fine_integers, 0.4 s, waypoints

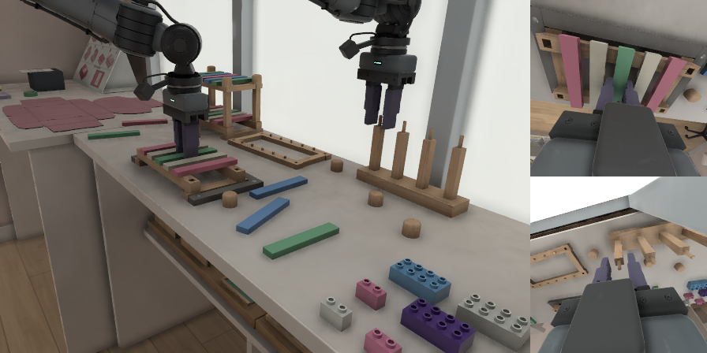R 522 -233 123, 0 -1 -100, -4 -100 1, 32. L 231 3 46, 0 0 -100, 0 -100 0, 21. Base. Camera -133 -715 308, 58 73 -36, 79 -61 2
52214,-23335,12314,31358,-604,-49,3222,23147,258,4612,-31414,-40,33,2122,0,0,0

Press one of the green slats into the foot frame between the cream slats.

52168,-23471,8485,31350,-599,-9,3222,23148,257,4512,-31443,-107,7,22,-3,12,2
